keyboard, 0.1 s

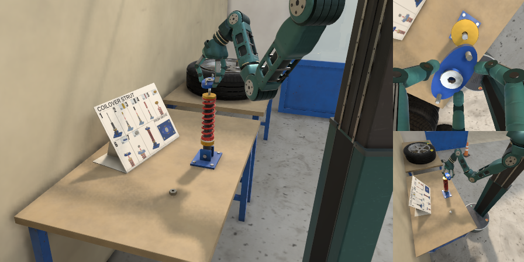R 69 364 1292, -7 100 5, 96 8 -28, 59, tips 0 -41 152, 30 18 152, -32 18 152. Base. Camera 1450, 1 41 91, 100 -2 0

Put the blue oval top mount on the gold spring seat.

> d6 f2 w3 k1 l1 x15
